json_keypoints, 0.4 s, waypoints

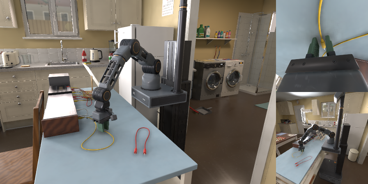R 509 285 22, 0 0 -100, 87 49 0, 22. Base. Camera 704 1126 472, -41 -87 -28, -90 43 1
{"arm": {"points": [509.1, 284.9, 141.6, 490.6, 274.2, 21.7, 527.4, 294.9, 21.6]}, "base": [0.0, 0.0, 0.000]}

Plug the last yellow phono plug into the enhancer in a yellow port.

{"arm": {"points": [508.9, 284.6, 132.0, 490.6, 274.1, 12.0, 527.4, 294.7, 12.1]}, "base": [0.0, 0.0, -0.001]}
